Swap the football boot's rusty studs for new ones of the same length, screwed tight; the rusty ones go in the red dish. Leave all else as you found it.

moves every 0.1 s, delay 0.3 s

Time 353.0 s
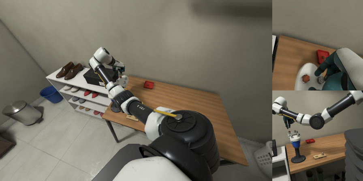C546 R465611408499600502576499565013t514527624i515567626m506543574r490540566l479539560e483592327 E453545

hold
hold
R500505499501501500500
R500511499
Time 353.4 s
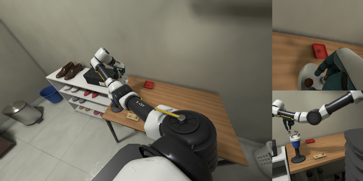C546 R465615410500600499582500557013t514527624i515567626m506543574r490540566l479539560e482590328 E453545

R500513498500501500500
R501510498
hold
hold
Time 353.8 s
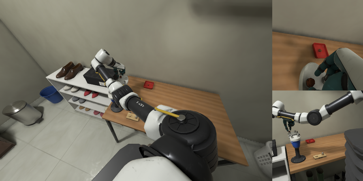C546 R465618410500600500583500556013t514527624i515567626m506543574r490540566l479539560e482591327 E453545

hold
Rt501504501i501494500
hold
Rt500504500i500493499
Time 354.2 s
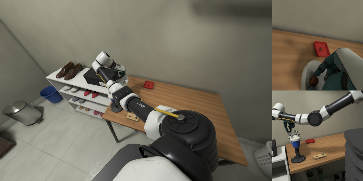C546 R466621410500600500583500556013t514527624i515567626m506543574r490540566l479539560e483591327 E453545

Rt500506500i500493500
Rt500506500i500499500
R499498498t500505500
Rt501511496i502487495m500500499r500500499l500500499
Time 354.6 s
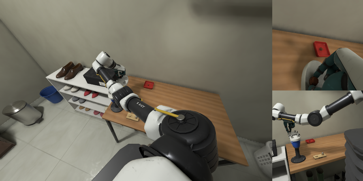C546 R466621410500600500583500556007t515531625i515562626m506543574r490540566l479539560e483591327 E453545

Rt502520492i504475490m500500497r500500497l501500497
Rt504526489i506469486
Rt504528488i506468485m500500497r500500497
R500498498t504528487m500500497r500500497l501500497
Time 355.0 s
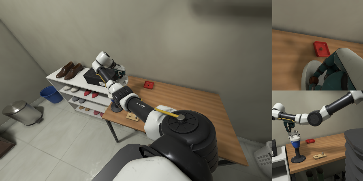C546 R465621410500600500583500556003t515534625i515562626m506543574r490540565l478539559e483591327 E453545

Rt504529487m500500497
Rm500500497r500500497
Rm500500497r500501497l500500498
hold
R500498498500498500500m500500497r500501498l500501498
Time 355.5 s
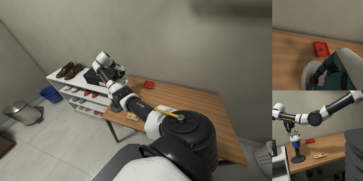C546 R465621410500600500583500556002t514534624i516560626m506543569r490540561l479539555e483591327 E453545

R500498498500485500500
R500498499500471500500t505528487m500500497r500501498
R500498499500465500500
R500498499501467500500m500501498l500501499
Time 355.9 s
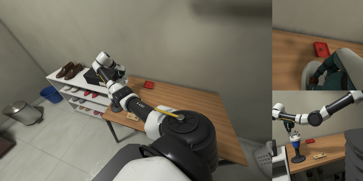C546 R466621410500600500579500561002t515534624i516560626m506544565r490541558l479540552e484594326 E453545

R499498500501472500500t499528488r499501499
R498498500500476500500
R498498500500479501500
R498498500500480501500t494527488r500501500l500501499
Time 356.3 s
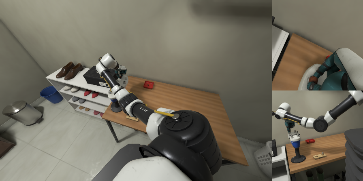C546 R466621410501600500546500589002t522535624i516559626m507544563r490542556l479541551e491604324 E453545

R497498500500479501500
R497498500500478500500
R497498500500475501500t491527487i506469484
R497498500500470501500
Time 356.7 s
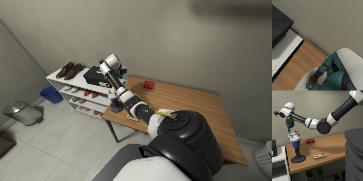C546 R466621410501600500519500598002t523535624i516559626m507545563r490543556l478542551e497607324 E453545

R498498500500459501500
R500498500500449500500t502528487
R501498499500445500500t507529488i505471485
R502498500500444501500
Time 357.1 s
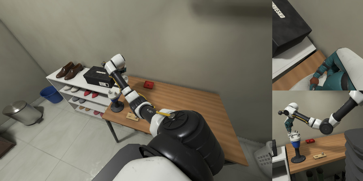C546 R465621410500600500486500599003t512534624i516559625m507545563r490543556l478542551e504609325 E453545

R501498500500445501500t509530488i505472486
R501498500500447501500
R500498500500453500500
R500498500500459500500
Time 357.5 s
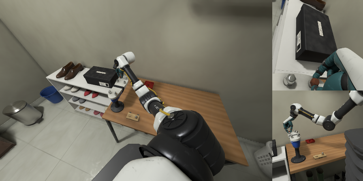C546 R465621411501600500422500562003t510533624i517557625m507545563r490543556l478542551e518605332 E453545

R500498500499464500500t504530488i506473487
R500498500499471500500t500515495i502487495
R500498499500479500500t498500500i500501500
R500498498500489500500t497497500i500502500
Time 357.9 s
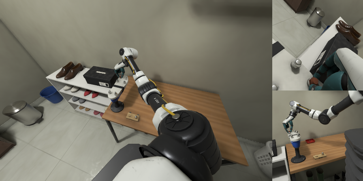C546 R465621411500600500400500499004t516532624i516558625m507545563r490543556l478542551e512590341 E453545

Rt497496500i500504500
Rt498495500i500507500m500499503r500499502l500499502
Rt499496500i499507500m500500504r500497504l500499503
Rt500498500i499504500m500498506r500498507l501498506
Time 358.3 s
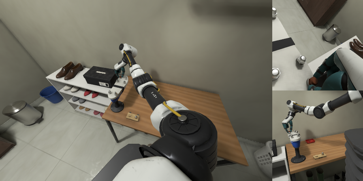C546 R465621411500600500402500480008t516530625i516560625m507545563r490543556l478542551e507582343 E453545

Rm500500506r500500504l501499503
Rt501501500r500500503
R502498497m500501504r500500502l500500502
hold
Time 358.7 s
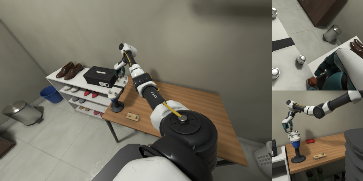C546 R465621411500600500402500480014t514526624i515567625m507543568r490540561l478540555e507581343 E453545

Rr500500502
R501498497m499500502r500500502l500500502
hold
hold
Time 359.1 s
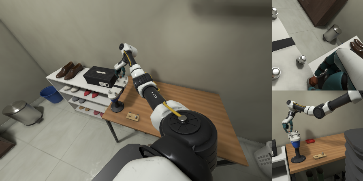C546 R465621411500600500402500480014t515527624i515567625m507544572r490541564l478540557e508582343 E453545

R500498497m500500501
R500498496500502500500l501499501
R501498497500513500500
R501498497501524500500
R501498497501531500500
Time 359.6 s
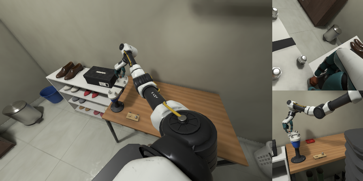C546 R465621410500600500402500480013t515527624i515567625m506543574r490541566l478540559e508582343 E453545

R500498497500535500500
R500498498500542501500
R499499498500550501500
R499498498500556501500
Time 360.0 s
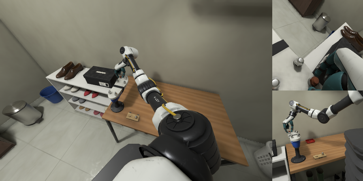C546 R465621410501600500400501507013t515527624i515567625m506543574r490541566l479539560e516593339 E453545

R499498498500559500500
R500498499500560500500
R500499498500560500500
R500498498500561499500
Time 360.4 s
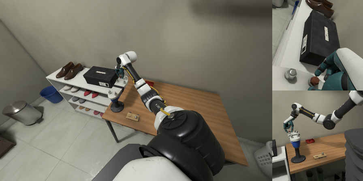C546 R465621410500600500425500566013t515527624i515567625m506543574r490541566l479539560e519605332 E453545

R500498498500559499500t500505500i500495500
R499498498500548499500
R500498498500532498500t500505500
Rt500501500
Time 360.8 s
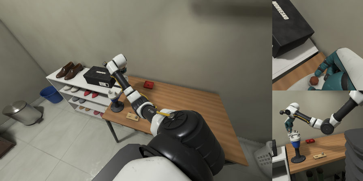C546 R466621410499600500497500600013t515527624i515567625m506543574r490541566l479539560e504609324 E453545

R500498498500498499500t500505499i501494499m500500499r500500499l500500499
R500498498500474500500t501511497i502488497m500500497r500500497l500500497
R501498499499453500500t501516495i503484495l501500497
R500498499500442500500t501514495m500500497r500500497
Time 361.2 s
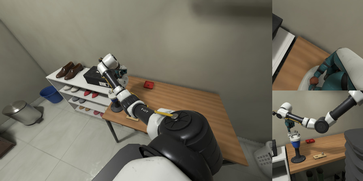C546 R466621410500600500545500590007t515531625i515563625m506543574r490541566l479539560e492604324 E453545

R500498498500439500500t500515495i502485494m500500497r500500497l501501497
R499498498500439500500t500514496i502485495m500500497
R499498498500439500500t500513496i502485495m500500497r500500497
R499498498500440501500m500500497r500500497l500500498
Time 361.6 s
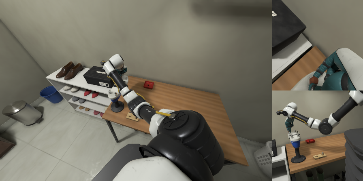C546 R466621410500600500484500599003t516534624i516561625m506543571r490540562l479539557e509609326 E453545

R499498498499443501500t500512496i502487495m500500497l500500498
R499498498499448501500t500511497i502488496m500500497r500501497l500500498
R500498498499453501500t500510497i502489496m500500497l500501498
R500498498500457501500t500508498i501491498l500501499
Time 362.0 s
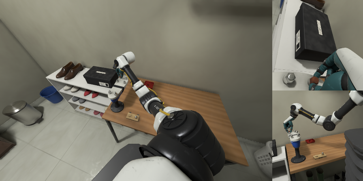C546 R465621410501600500422501563003t516534624i515561625m506544568r490540560l479540554e519604332 E453545

R500498497500465501500t500503499i500497499m500500501r500500501
R500498497500475500500t500499500i500501500r500499501l500499501
R500498497500494500500t500497500i500503500
R500498498500514500500t500495500i500505500
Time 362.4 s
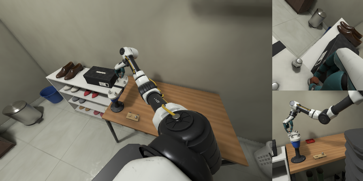C546 R465621410500600500400500501004t515533624i515561625m506544564r490541557l479541552e514591340 E453545

R501498498500527500500i500504500
R501497498500532500500m500500502r500500502l501500501
R500498498501539500500m500499503r500499503l500500502
R500498498501546500500t500499500m500498504r500501504l500500504
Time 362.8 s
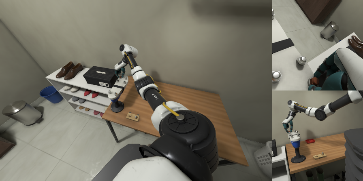C546 R465621410500600500401500489009t515530624i516563625m506544566r490540558l478540552e511587341 E453545

R499498498500553500500m500498504r500500504
R499498498500558501500m500500502
R499498498500560501500m500500502l500500502
R500498498500561500500m500501502r500500502
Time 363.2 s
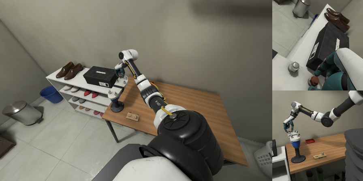C546 R465621410501600500409501541012t515528624i516566625m506543569r491540561l478540555e520600335 E453545

R500498498500562499500l500500502
R500499498500561499500t500501500m500502503r499500502l501500502
R500498498500551499500t500505500i500495500
R500498498500535498500
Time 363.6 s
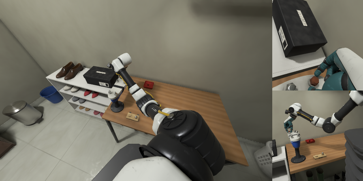C546 R465620410499600499466500594012t515527624i516566625m507542571r491540564l478540558e511609327 E453545

R500498498500517498500t500504500i500495500
R500498498500503499500t500501500
R501498499500483500500t500505498i501493498m500500499r500500499l500500499
R501498499500461500500t501511497i502488496m500500497r500500497l500500497
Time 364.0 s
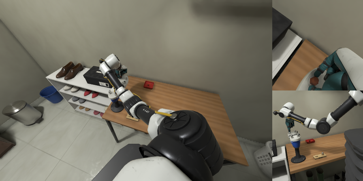C546 R466621410499600500534500594008t515531624i516563626m507544574r490540566l479539559e495606324 E453545

R500498499500445500500t501514495i502485494
R500498498500439500500i502486495m500500497r500500497
R499498498500438500500t500514495i502486495m500500497r500500497l501501498
R499497498500438500500t500513496m500500497l501501498
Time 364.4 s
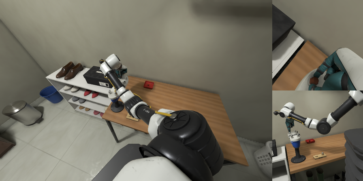C546 R466621410500600500516500599005t516533624i516561625m507544573r490540565l479540558e499608324 E453545

R499497498500440501500m500500497r500500497l501501498
R499497498500443501500m500500497r500501497l500500498
R499497497500448501500
R500497498500454501500m500500497r500501498l500500498
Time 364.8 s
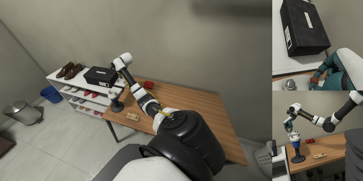C546 R465621410501600500430501571004t516534623i516561625m507544569r490540561l479540555e519604332 E453545

R500498498499460501500
R500498498500463501500t501510497i502489497r500501499
R500497497500470500500t500503499i500496499m500500501r500500501
R500497497500480500500t500499500i500501500l500500501
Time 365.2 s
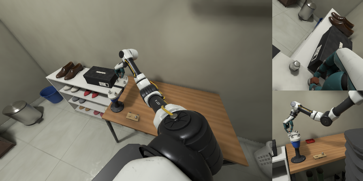C546 R465621410501600500402501518004t515534624i516561625m507544566r490541558l478540553e517596338 E453545

R500498497500498500500t500497500i500503500
R500498498500514500500t500497500i500504500m500500501
R501498498501523500500
R501497498500526500500m500500501l500500501
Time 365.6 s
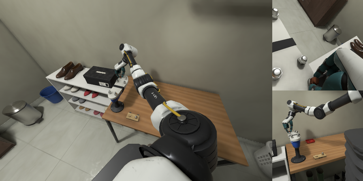C546 R465621410500600500403500477006t515532624i515561625m507544566r490541558l478541552e508582343 E453545

R501498497500530500500t500498500i500501500m500499503r500499503l501499503
R500498498500538500500i500501500m500498504r500498503l501498503
R500499498500546500500m499499504r500498503l501499503
R499498498500553500500t500499501m499499503r500500502l500499502
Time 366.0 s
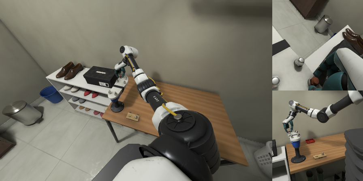C546 R465620410500600500400500507010t515529624i515565625m507544567r490541559l478541554e516594339 E453545

R499498498500556500500i499501500r500500502l500500502
R500498498501558500500m500500502r500500502l500500502
R500498498501560500500r500500502
R500499498500560500500l500500502
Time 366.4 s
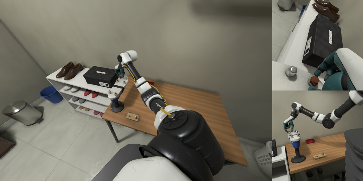C546 R465620410500600499425501566012t515527624i516566625m506542572r490539563l479539557e518606331 E453545

R500499498500560499500t500505500i500497500m500501502r500501502
R500498498500552499500t500506500i500495500
R499497498500540499500t500506500m500501501
R500497498500523499500i501495500
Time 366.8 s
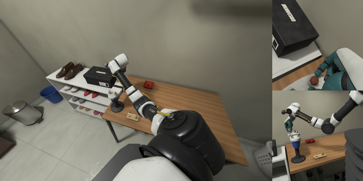C546 R465621410499600500486500599013t515527625i515567625m506542573r490539565l479539559e506610325 E453545

R500498498500510499500t501505499i501496499l500500499
Rt501510497i501491497m500500497r500500498l501500498
Rt502514495i502488496r500500497l501500497
Rm500500497
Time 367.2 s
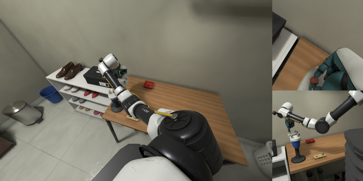C546 R466620410499600500542500591005t515533625i515563626m506543574r490540566l478539560e493605324 E453545

R500498499t501514495i502487496m500500497r500500497l501500497
R500498499500498500500i502486495m500500497r500500497
R500498499500481500500m500500497l501501497
R501498499500459500500m500500497r500500497
